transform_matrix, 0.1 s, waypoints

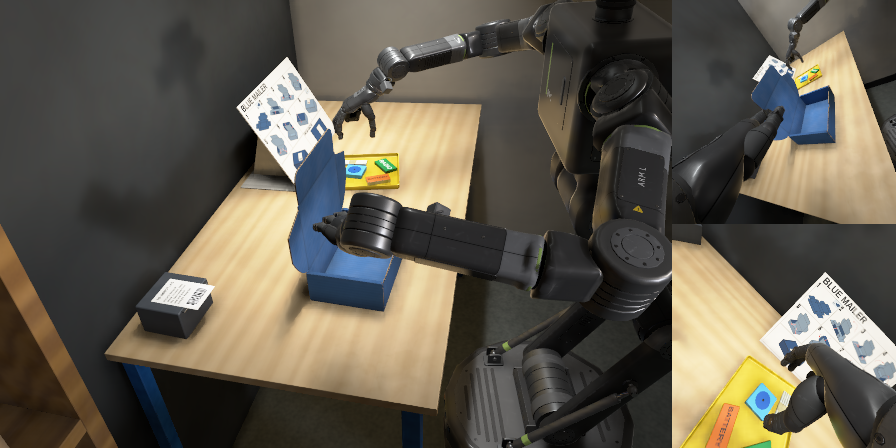R 504 -381 951, 3 0 -100, 100 3 3, 75, tips 15 2 124, 24 92 125, 6 92 125, -10 40 66, -22 39 60. L 441 362 1071, 5 -17 -98, -34 92 -18, 30, tips 55 -104 74, 27 -143 97, 4 -154 102, -18 -145 97, -40 -123 86. Base. Camera 365 1069 1649, 13 -81 -57, -99 -9 -9
right matrix: -0.027 0.999 0.034 0.504 1.000 0.027 0.005 -0.381 0.004 0.034 -0.999 0.951; gripper: 0.075; thumb: 0.015 0.002 0.124; index: 0.024 0.092 0.125; middle: 0.006 0.092 0.125; ring: -0.010 0.040 0.066; little: -0.022 0.039 0.060
left matrix: -0.939 -0.341 0.055 0.441 -0.345 0.924 -0.167 0.362 0.006 -0.175 -0.984 1.071; gripper: 0.030; thumb: 0.055 -0.104 0.074; index: 0.027 -0.143 0.097; middle: 0.004 -0.154 0.102; ring: -0.018 -0.145 0.097; little: -0.040 -0.123 0.086
base: 0.000 0.000 0.000

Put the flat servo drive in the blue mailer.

right matrix: 0.194 0.981 0.008 0.515 0.981 -0.194 -0.003 -0.400 -0.001 0.008 -1.000 0.929; gripper: 0.076; little: -0.020 0.039 0.060
left matrix: -0.941 -0.335 0.054 0.441 -0.339 0.926 -0.163 0.362 0.005 -0.172 -0.985 1.071; thumb: 0.055 -0.104 0.075; index: 0.027 -0.144 0.097; middle: 0.004 -0.153 0.102; ring: -0.017 -0.144 0.098; little: -0.040 -0.123 0.085
